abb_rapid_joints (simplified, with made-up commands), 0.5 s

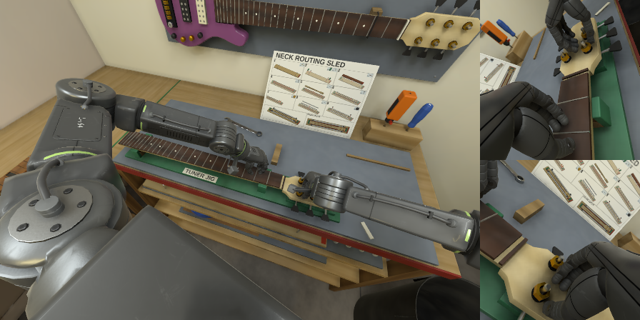R joints 78 21 -108 106 34 -65 92, 474 30 73, -2 7 -100, 97 24 0, 21, tips 12 21 105, 18 56 105, 3 55 105, -10 56 102, -23 58 92. L joints 78 66 -107 119 56 -33 24, 447 197 82, 1 0 -100, -73 68 0, 16, tips 12 -26 104, 17 -54 105, 3 -54 105, -11 -56 102, -23 -58 92. Torso joints 853. Base. Head 33 52. Camera 113 41 616, 51 34 -79, 55 -84 0
T_ROB_R: MoveAbsJ [78.4,20.6,-107.9,106.2,33.7,-64.5,92.4], v10, fine, tool0;
T_ROB_R: g_MoveTo 21.4;
T_ROB_R: Set_thumb [12.0,21.4,104.9];
T_ROB_R: Set_index [17.7,55.5,104.9];
T_ROB_R: Set_middle [3.2,55.3,105.0];
T_ROB_R: Set_ring [-10.3,56.2,102.0];
T_ROB_R: Set_little [-22.9,58.1,91.8];
T_ROB_L: MoveAbsJ [78.2,66.4,-107.1,118.6,55.8,-32.8,24.1], v10, fine, tool0;
T_ROB_L: g_MoveTo 16.2;
T_ROB_L: Set_thumb [11.7,-25.5,104.1];
T_ROB_L: Set_index [17.3,-54.4,105.1];
T_ROB_L: Set_middle [3.1,-54.3,104.9];
T_ROB_L: Set_ring [-10.6,-56.1,102.3];
T_ROB_L: Set_little [-23.1,-58.1,91.6];
Set_torso [853.0];
Set_base [0.0,0.0,0.0];
Set_head [33.4,52.1];

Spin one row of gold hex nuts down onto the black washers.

T_ROB_R: MoveAbsJ [78.2,17.8,-108.6,108.4,32.6,-68.0,96.2], v100, fine, tool0;
T_ROB_R: g_MoveTo 20.6;
T_ROB_R: Set_thumb [12.7,22.7,105.2];
T_ROB_R: Set_index [17.4,55.6,105.3];
T_ROB_R: Set_middle [2.9,56.4,105.2];
T_ROB_R: Set_ring [-10.8,56.6,102.3];
T_ROB_R: Set_little [-22.9,58.0,91.8];
T_ROB_L: MoveAbsJ [77.4,65.9,-107.4,117.9,54.9,-32.1,24.5], v10, fine, tool0;
T_ROB_L: g_MoveTo 16.5;
T_ROB_L: Set_thumb [12.6,-25.6,104.1];
T_ROB_L: Set_index [18.1,-54.4,105.1];
T_ROB_L: Set_middle [3.2,-55.3,104.9];
T_ROB_L: Set_ring [-10.7,-56.0,102.3];
T_ROB_L: Set_little [-23.0,-58.0,91.6];
Set_torso [851.9];
